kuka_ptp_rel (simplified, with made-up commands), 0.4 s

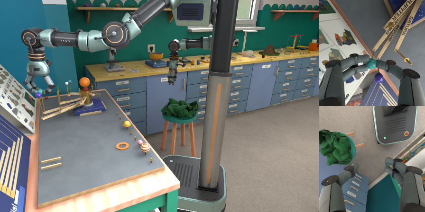R joints -46 4 130 1 -84 -80, 174 -255 46, 0 -3 -100, 13 99 -3, 60, tips 0 -39 146, 12 38 146, -12 38 146. L joints 44 19 48 15 -88 -11, 634 419 149, 11 0 -99, -99 -3 -11, 12, tips 0 16 128, 12 -12 130, -12 -14 130. Torso joints 798. Base. Camera -64 1181 477, 21 -90 -39, -97 -23 1

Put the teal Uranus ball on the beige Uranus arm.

R: GRIP(59.8)
L: PTP_REL {A1 1.31, A2 -2.19, A3 -1.64, A4 -6.59, A5 -0.28, A6 47.32}
L: GRIP(0.0)
